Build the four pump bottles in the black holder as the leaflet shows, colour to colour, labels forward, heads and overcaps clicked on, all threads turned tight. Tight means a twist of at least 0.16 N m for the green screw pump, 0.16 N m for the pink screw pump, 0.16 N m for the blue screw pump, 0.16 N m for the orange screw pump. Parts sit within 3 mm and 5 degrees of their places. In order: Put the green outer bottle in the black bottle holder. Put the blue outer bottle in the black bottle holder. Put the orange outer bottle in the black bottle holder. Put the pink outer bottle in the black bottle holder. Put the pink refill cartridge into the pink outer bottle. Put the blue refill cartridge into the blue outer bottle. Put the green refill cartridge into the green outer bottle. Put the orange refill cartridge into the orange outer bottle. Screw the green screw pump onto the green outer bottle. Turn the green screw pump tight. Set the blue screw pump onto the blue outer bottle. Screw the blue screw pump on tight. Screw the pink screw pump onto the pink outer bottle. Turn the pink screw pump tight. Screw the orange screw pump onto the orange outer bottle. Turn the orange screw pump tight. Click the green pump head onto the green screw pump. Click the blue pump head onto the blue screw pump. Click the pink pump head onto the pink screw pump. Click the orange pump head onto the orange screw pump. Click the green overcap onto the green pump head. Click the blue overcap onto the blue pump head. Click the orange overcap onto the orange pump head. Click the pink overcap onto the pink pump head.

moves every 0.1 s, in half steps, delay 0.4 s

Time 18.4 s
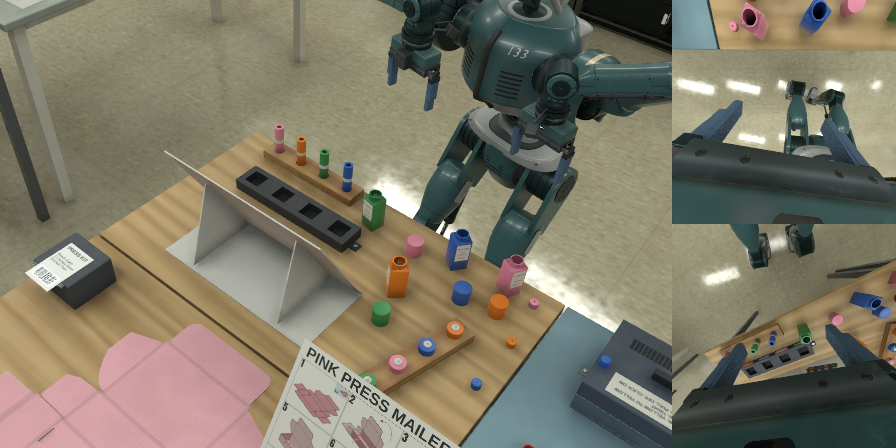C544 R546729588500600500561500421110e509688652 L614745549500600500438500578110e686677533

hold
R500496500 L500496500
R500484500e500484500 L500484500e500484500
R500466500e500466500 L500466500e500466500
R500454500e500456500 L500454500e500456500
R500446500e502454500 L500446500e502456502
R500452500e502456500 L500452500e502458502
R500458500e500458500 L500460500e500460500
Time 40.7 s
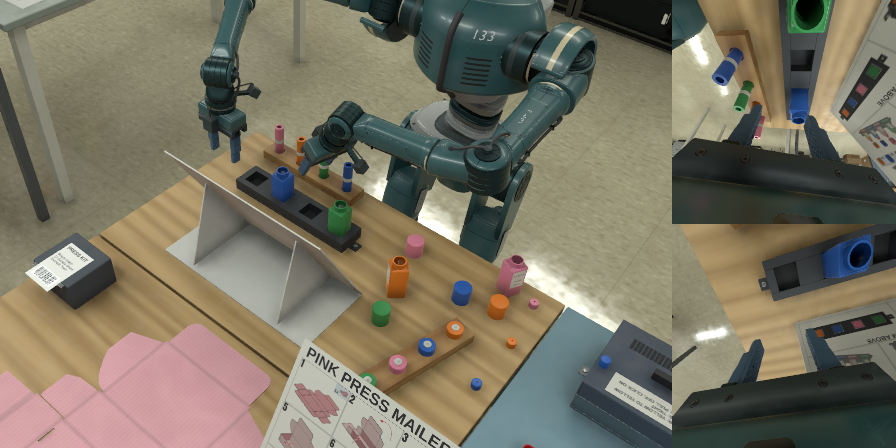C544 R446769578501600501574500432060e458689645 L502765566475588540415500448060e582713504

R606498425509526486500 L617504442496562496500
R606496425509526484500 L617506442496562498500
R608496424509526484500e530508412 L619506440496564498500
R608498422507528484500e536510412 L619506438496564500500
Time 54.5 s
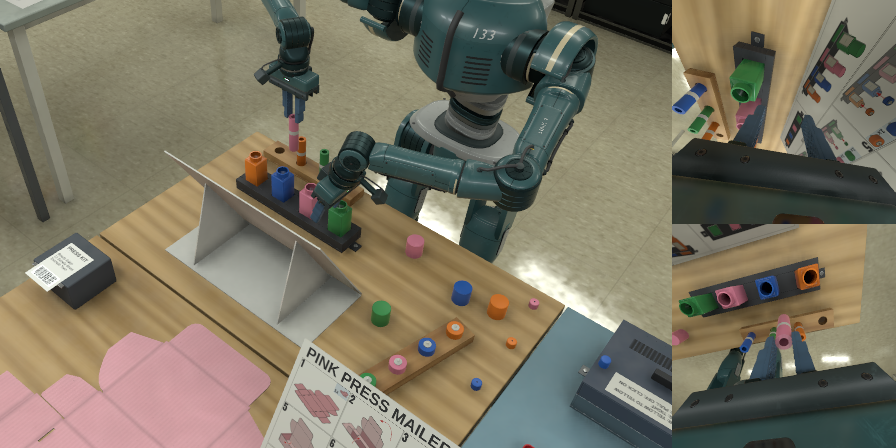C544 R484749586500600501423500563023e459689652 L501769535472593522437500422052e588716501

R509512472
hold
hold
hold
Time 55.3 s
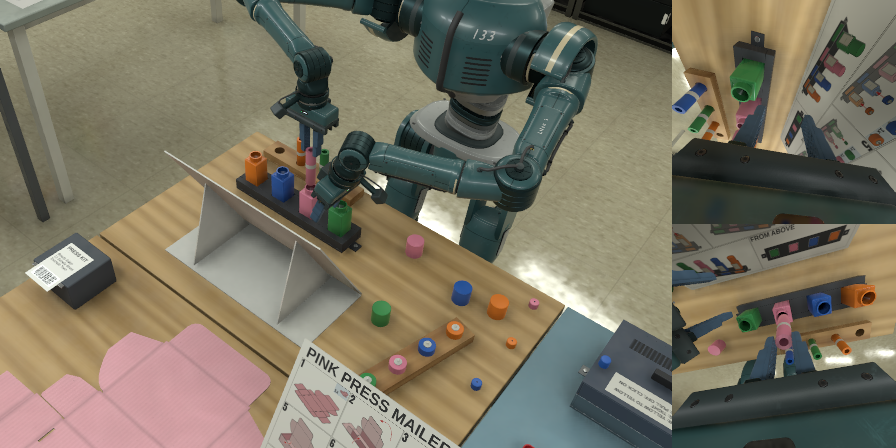C544 R492751563500600500423500563023e459687630 L501769535472593522437500422052e588716501

R502512494502500500500
R502520496
R500528498
R500542500
R502556500
R500566500
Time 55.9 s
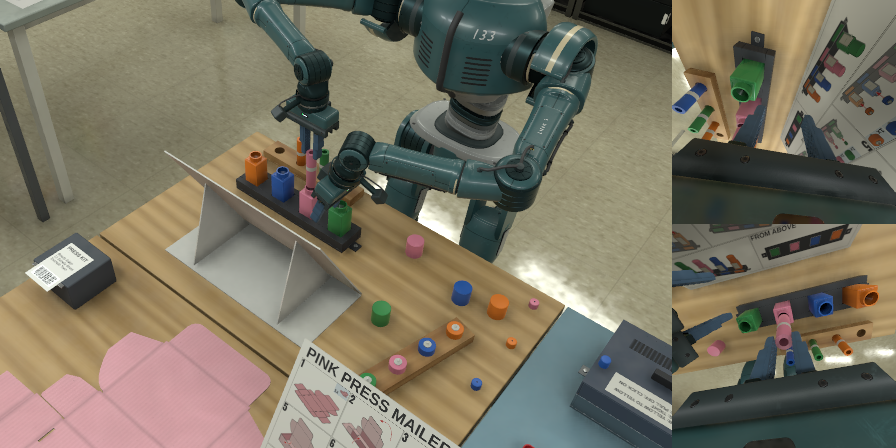C544 R493753562500600501423499563023e459688628 L501769535472593522437500422052e588716501

R500566500
R502556500
R502542500
R500528500
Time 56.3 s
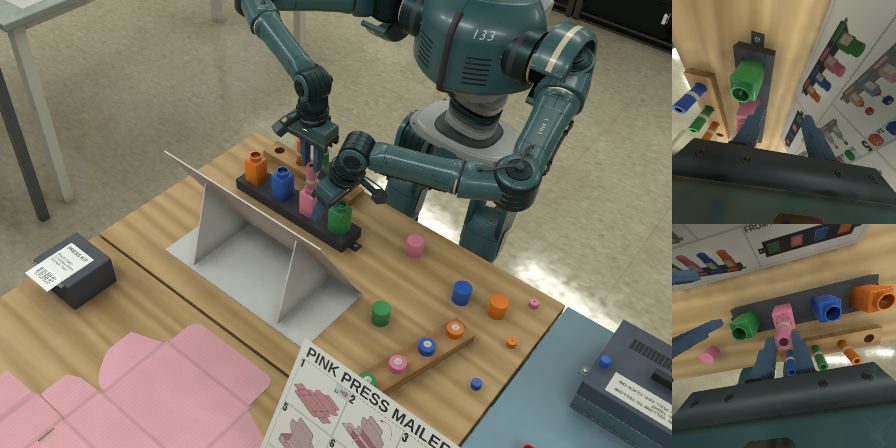C544 R493765562500600501423499563023e459694626 L501769535472593522437500422052e588716501

R500514500
R500506500
hold
hold
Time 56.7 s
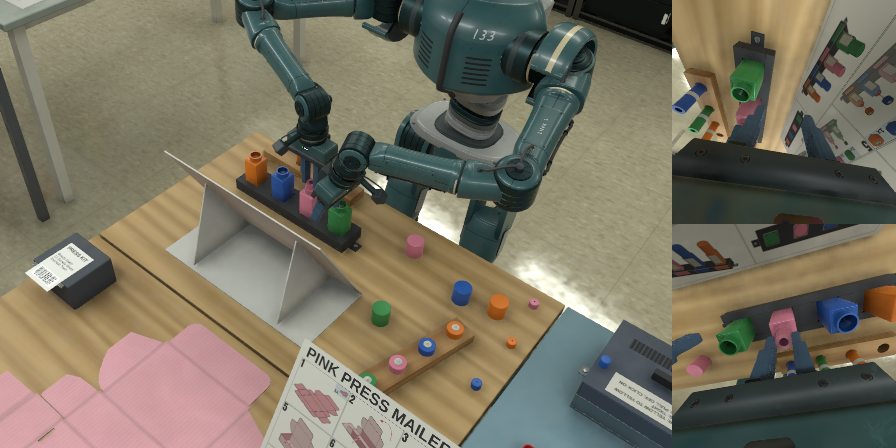C544 R493774562500600501423499563023e459698625 L501769535472593522437500422052e588716501

hold
R500500500500500500511
hold
hold
hold
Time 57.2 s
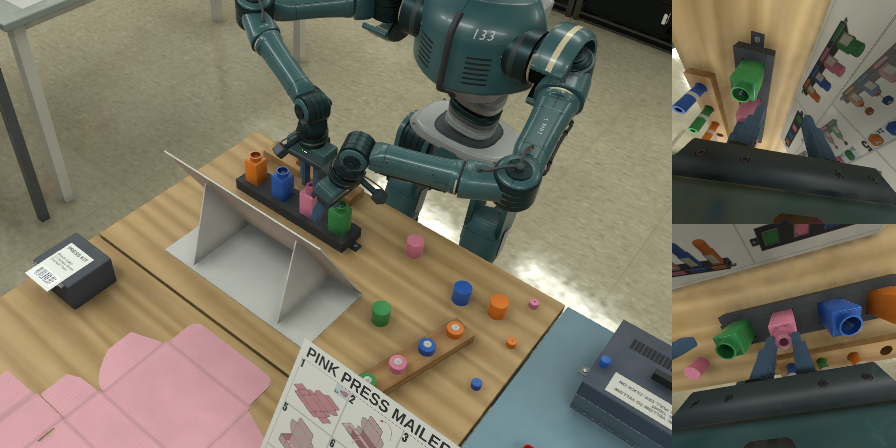C544 R493776562500600501423499563023e459699625 L501769535472593522437500422052e588716501

R504490504500500498506e500488500
R511474511504500498500
R528468533508500494500
R555472559511500489500
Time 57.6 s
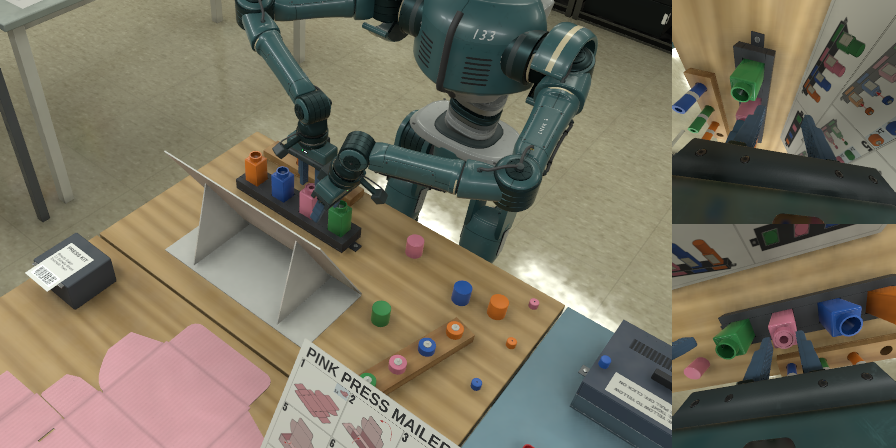C544 R493776562500600501423499563034e459699625 L501769535472593522437500422052e588716501

R572484576515500485500
R576496582519500485500
R566510571519500485500
R547522552515500487500
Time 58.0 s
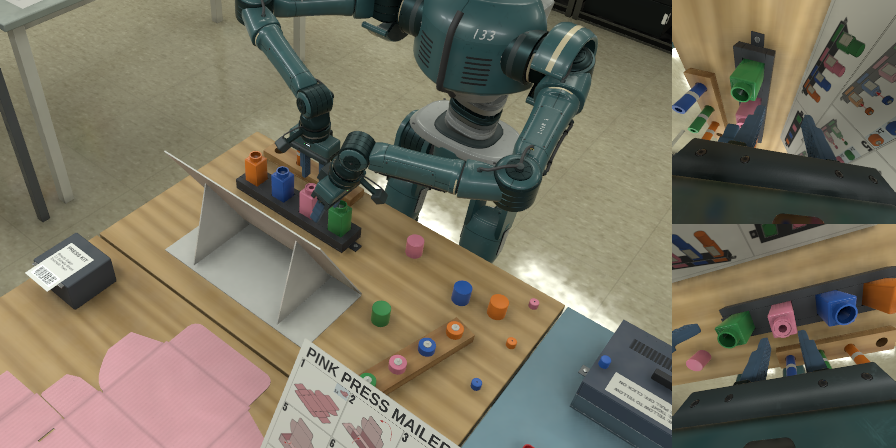C544 R496771566502600503423500563040e459697626 L501769535472593522437500422052e588716501

R525522529510500492500e502512496
R511512511506500496500e500502496
R502502502502500498500
hold
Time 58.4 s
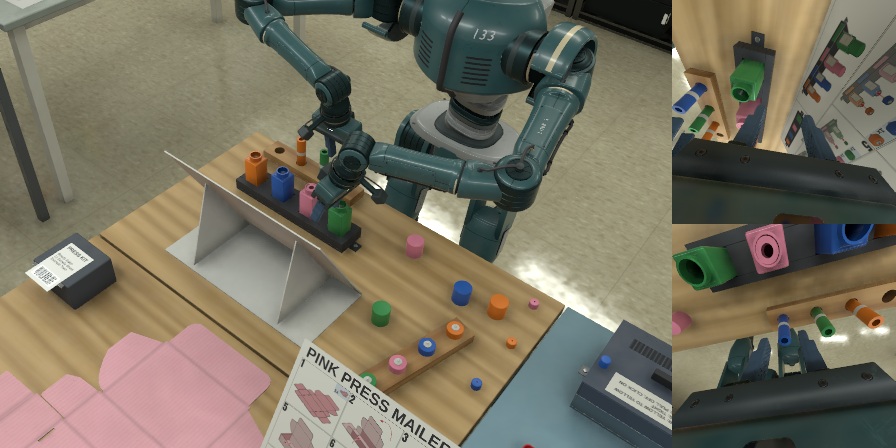C544 R511770582512598516423500563040e458698630 L501769535472593522437500422052e588716501

hold
hold
hold
hold
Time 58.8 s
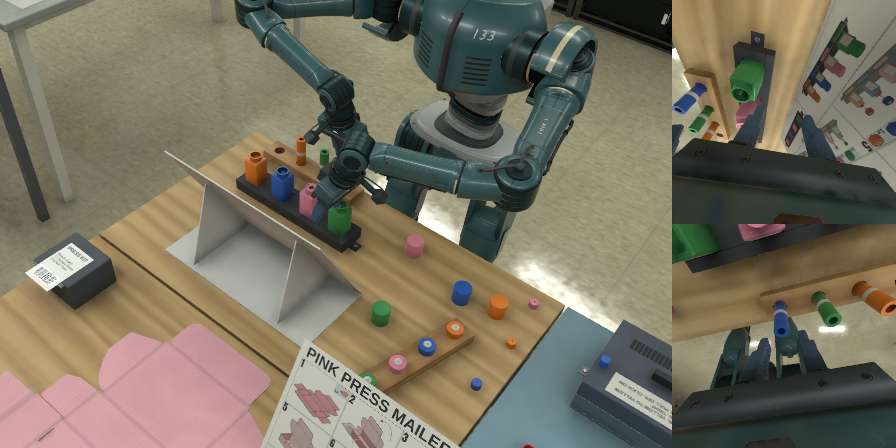C544 R514773586516597520423500563040e458700629 L501769535472593522437500422052e588716501

R502508498
R502516496
R502522498
R502524500
R500518500
R500512500
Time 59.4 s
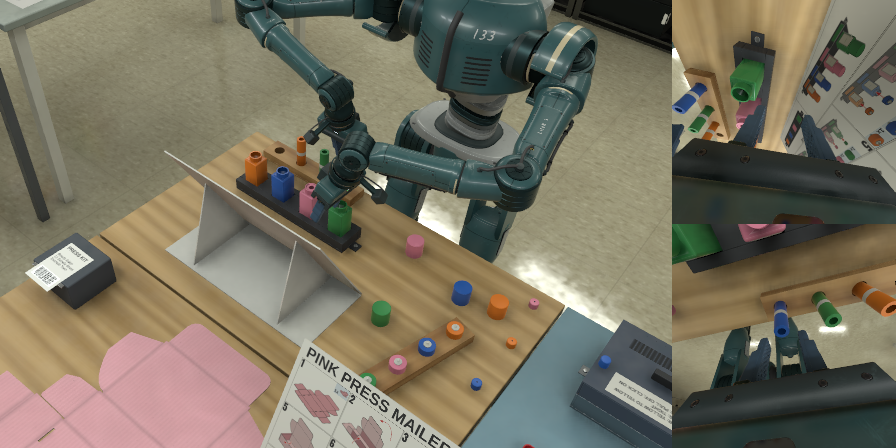C544 R514774585516597520423500563040e458700629 L501769535472593522437500422052e588716501

R500506500
hold
hold
R500500500500500500461
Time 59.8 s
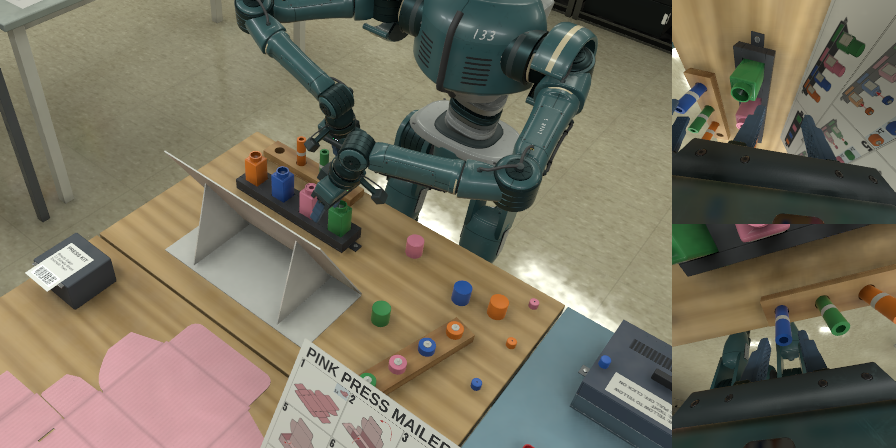C544 R514778585516597520423500563040e459703628 L501769535472593522437500422052e588716501

hold
hold
hold
hold
hold
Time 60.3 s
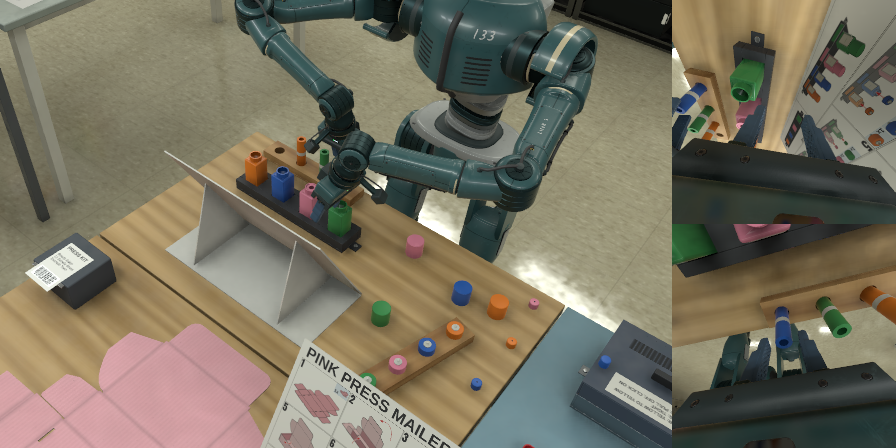C544 R514779585516597520423500563039e459703628 L501769535472593522437500422052e588716501

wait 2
R500468500
R494434498
R472410493
R443402489
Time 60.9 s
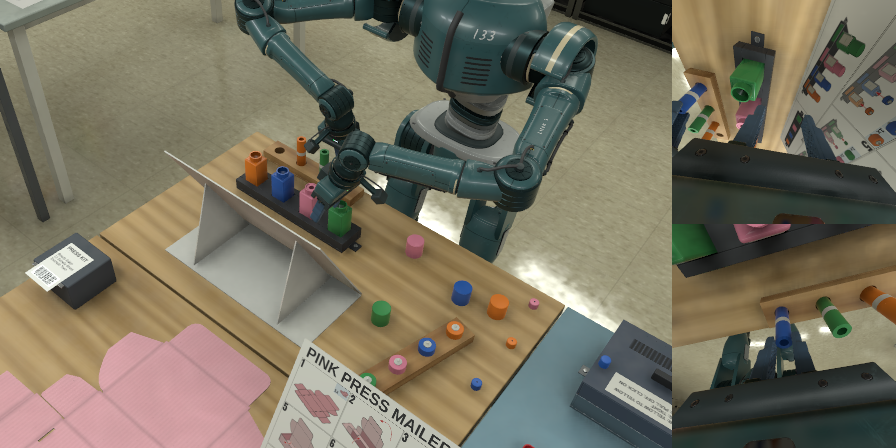C544 R514779585516597520423500563023e459703628 L501769535472593522437500422052e588716501

R415414482e498454544
R393432475
R382452472500500502500
R385468474
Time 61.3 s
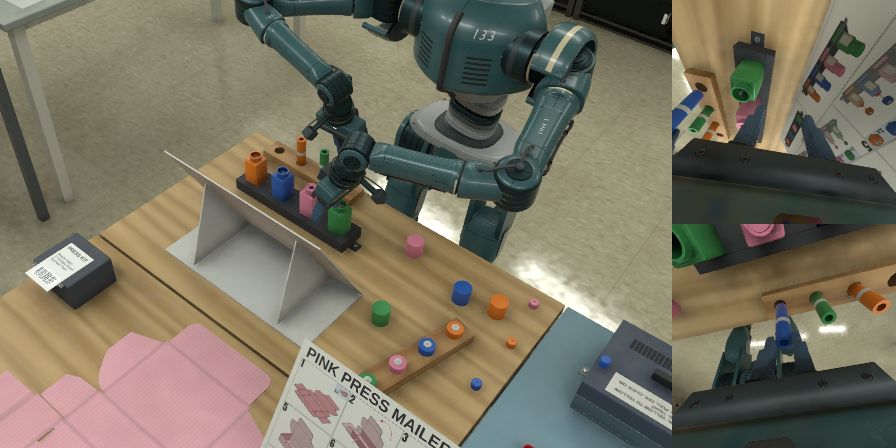C544 R510764584517597520423500563023e458695634 L501769535472593522437500422052e588716501

R405490479
R433508485
R466512494
hold
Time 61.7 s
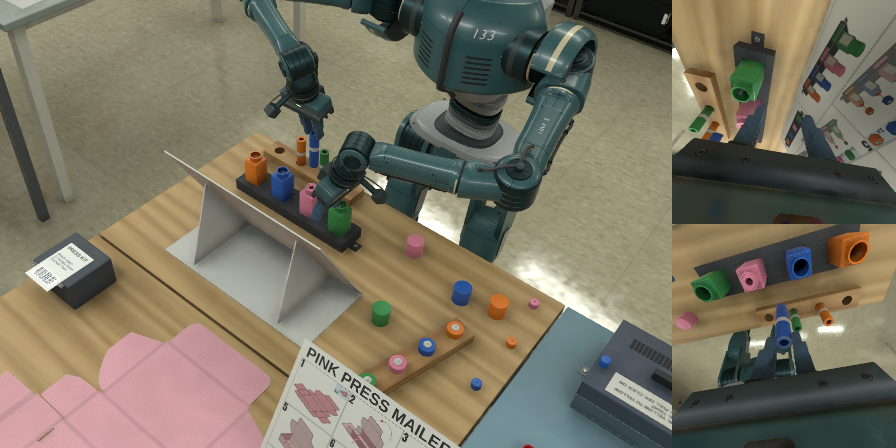C544 R488750579517597520423501563023e458690640 L501769535472593522437500422052e588716501

hold
hold
hold
hold
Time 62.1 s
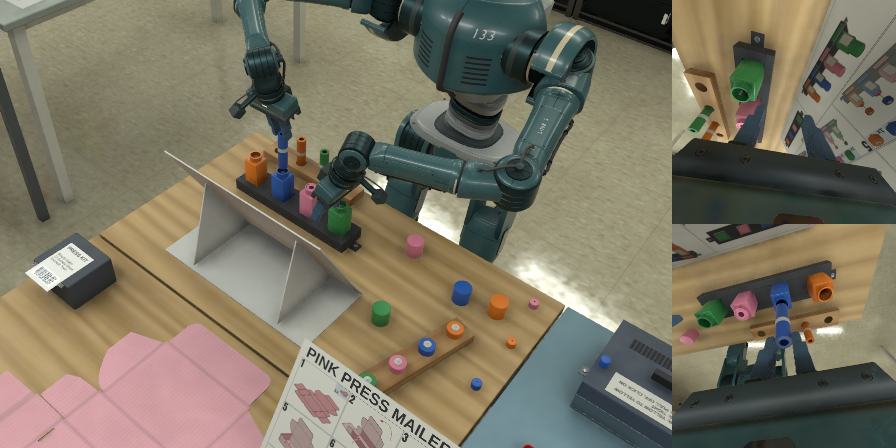C544 R476751577517597520423500563023e458691640 L501769535472593522437500422052e588716501

hold
R500506500
R500512500502500498500
R500520500
R500526500
R500542500
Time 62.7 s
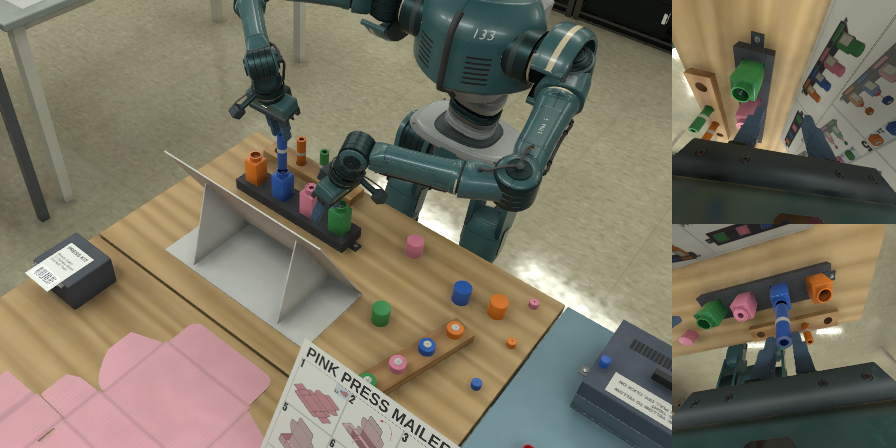C544 R476751577516597520423500563023e458691640 L501769535472593522437500422052e588716501

R500556498
R500564498e499520490
R500564500e500518492
R500556500e501518490
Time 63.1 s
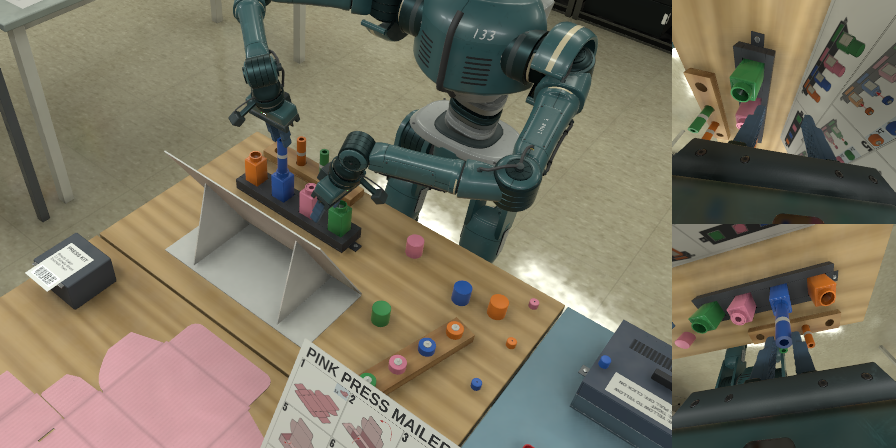C544 R476757577517596521423500563023e458693639 L501769535472593522437500422052e588716501

R500542500
R500526500
R502516500
hold
